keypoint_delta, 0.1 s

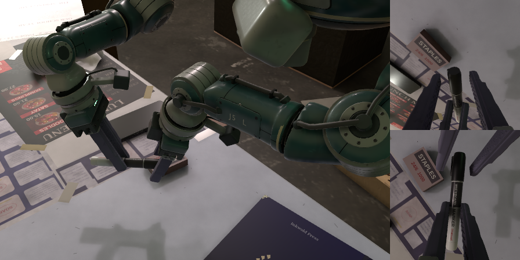R -141 516 514, 34 94 -3, -8 -1 -100, 16. L -74 520 508, -32 91 27, -8 26 -96, 42. Camera 594, -1 66 75, 100 1 0

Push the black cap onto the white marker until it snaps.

R500500500499500485501500516 L501496499
